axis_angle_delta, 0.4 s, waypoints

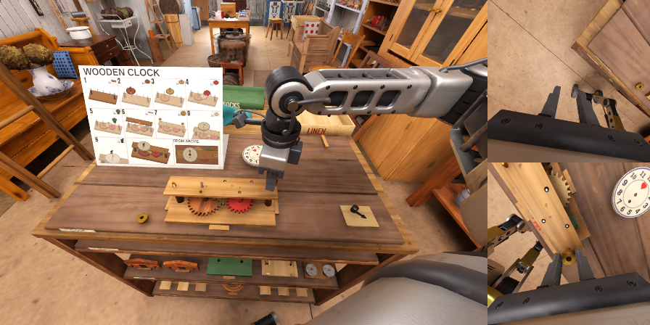R 345 -199 132, 0 0 -100, 76 -65 0, 26. L 413 391 188, 0 0 -100, 4 -100 0, 32. Base. Head -23 45. Camera 115 -31 465, 65 -27 -71, -39 -92 0

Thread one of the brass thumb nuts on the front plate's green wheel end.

right position: 0.0 0.0 -1.6; rotation: -0.01 0.04 -1.00 1.5; gripper: 1.6
base: 0.0 0.0 0.0
head: 0.1 0.0
